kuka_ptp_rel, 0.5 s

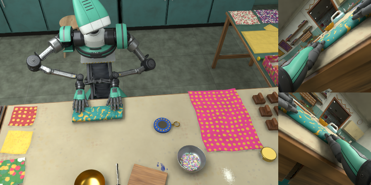R joints 95 48 -110 127 2 -76 103, 537 -102 825, 48 0 -88, 88 0 48, 30, tips 54 104 75, 26 144 96, 5 154 101, -18 146 96, -40 123 85. L joints 36 42 -48 127 -10 -72 63, 538 113 825, 48 0 -88, -88 0 -48, 33, tips 57 -103 75, 27 -145 95, 4 -158 94, -18 -146 96, -40 -122 85. Torso joints 176. Base. Camera 1688 161 2270, -66 8 -75, 10 100 1

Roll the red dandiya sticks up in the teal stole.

R: PTP_REL {A1 0.46, A2 1.25, A3 -2.28, A4 5.55, A5 -1.79, A6 -4.25, A7 1.57}
R: GRIP(28.9)
R: SET_thumb({thumb_x 1.9, thumb_y -1.0, thumb_z 0.3})
R: SET_index({index_x 0.9, index_y -0.4, index_z 1.2})
L: PTP_REL {A1 -2.83, A2 2.73, A3 -0.86, A4 5.81, A5 -2.28, A6 -2.75, A7 1.90}
L: GRIP(28.9)
L: SET_thumb({thumb_x -0.4, thumb_y 0.4, thumb_z -1.1})
L: SET_index({index_x 0.1, index_y 1.4, index_z 1.1})
L: SET_middle({middle_x 0.0, middle_y 2.2, middle_z 3.9})
L: SET_ring({ring_x 0.0, ring_y 0.5, ring_z 1.1})
SET_torso({t1 -1.3})
